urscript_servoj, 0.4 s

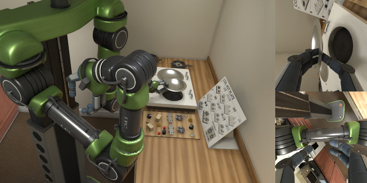R joints -1 61 118 -1 113 1, 304 -213 1597, -47 -1 -88, 88 0 -47, 40, tips 0 -29 145, 12 28 146, -12 28 146. L joints 88 -8 99 16 -62 -30, 190 720 1023, 46 83 -30, -14 -27 -95, 0, tips 0 5 143, 12 -9 146, -12 -9 146. Torso joints 825. Base. Camera 689 -589 2049, -38 69 -62, 85 52 6
servoj([-0.0218, 1.0699, 2.0649, -0.0145, 1.9648, 0.0104]) # right
rq_move(174) # right
set_thumb([0.000, -0.029, 0.145]) # right
set_index([0.012, 0.028, 0.146]) # right
set_middle([-0.012, 0.028, 0.146]) # right
servoj([1.5283, -0.1314, 1.7197, 0.2814, -1.0891, -0.5308]) # left
rq_move(255) # left
set_thumb([0.000, 0.005, 0.143]) # left
set_index([0.012, -0.009, 0.146]) # left
set_middle([-0.012, -0.009, 0.146]) # left
set_torso([0.825])
set_base([0.000, 0.000, 0.0000])

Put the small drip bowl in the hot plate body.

servoj([1.5087, -0.1003, 1.6309, 0.2299, -1.0882, -0.5038]) # left
set_thumb([0.000, -0.025, 0.123]) # left
set_index([0.012, 0.023, 0.125]) # left
set_middle([-0.012, 0.025, 0.123]) # left
